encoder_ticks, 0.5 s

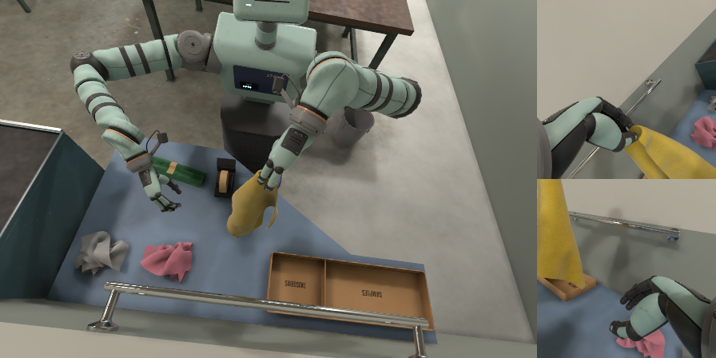R joints 76 80 -53 107 101 -44 59, 589 -174 225, 2 59 -81, 98 16 15, 30, tips 13 18 104, 18 60 105, 3 61 105. L joints 126 56 -66 83 109 -84 72, 606 52 464, 21 -23 -95, -93 26 -27, 0, tips 13 -35 103, 18 -47 105, 3 -47 104. Torso joints 158. Base. Camera 810 32 875, -44 5 -90, -11 99 11
2911,2953,1449,3270,3200,1551,2719,30,13,18,104,18,60,105,3,61,105,3480,2688,1297,2994,3291,1094,2871,0,13,-35,103,18,-47,105,3,-47,104,158,0,0,2048

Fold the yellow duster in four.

2857,2888,1458,3206,3203,1536,2677,29,13,19,104,18,60,105,3,61,105,3396,2648,1325,2951,3256,1107,2835,0,15,-44,100,17,-40,102,3,-44,103,208,0,0,2048
